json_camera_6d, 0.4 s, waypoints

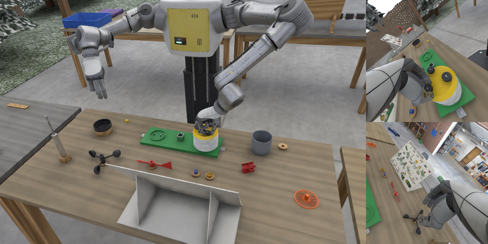R -332 -122 1093, 7 80 59, 19 57 -80, 33, tips 15 26 134, 25 75 135, 7 75 135, -11 44 71. L 108 41 1160, 8 80 59, 94 13 -31, 18, tips 16 -32 134, 25 -67 135, 7 -67 135, -11 -45 61. Base. Camera 847, -7 -80 -59
{"right": {"position": [-0.332, -0.122, 1.093], "rotation": [0.979, -0.171, 0.112, 0.191, 0.574, -0.796], "gripper": 0.033, "thumb": [0.015, 0.026, 0.134], "index": [0.025, 0.075, 0.135], "middle": [0.007, 0.075, 0.135], "ring": [-0.011, 0.044, 0.071]}, "left": {"position": [0.108, 0.041, 1.160], "rotation": [0.329, -0.580, 0.745, 0.941, 0.133, -0.312], "gripper": 0.018, "thumb": [0.016, -0.032, 0.134], "index": [0.025, -0.067, 0.135], "middle": [0.007, -0.067, 0.135], "ring": [-0.011, -0.045, 0.061]}, "base": [0.000, 0.000, 0.000]}

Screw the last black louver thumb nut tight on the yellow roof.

{"right": {"position": [-0.334, -0.121, 1.093], "rotation": [0.979, -0.172, 0.110, 0.191, 0.574, -0.796], "gripper": 0.033, "thumb": [0.015, 0.026, 0.134], "index": [0.025, 0.075, 0.135], "middle": [0.007, 0.075, 0.135], "ring": [-0.011, 0.044, 0.071]}, "left": {"position": [0.109, 0.041, 1.158], "rotation": [0.940, -0.251, 0.231, 0.333, 0.536, -0.775], "gripper": 0.003, "thumb": [0.017, -0.048, 0.130], "index": [0.025, -0.064, 0.134], "middle": [0.007, -0.060, 0.132], "ring": [-0.011, -0.047, 0.060]}, "base": [0.000, 0.000, 0.001]}
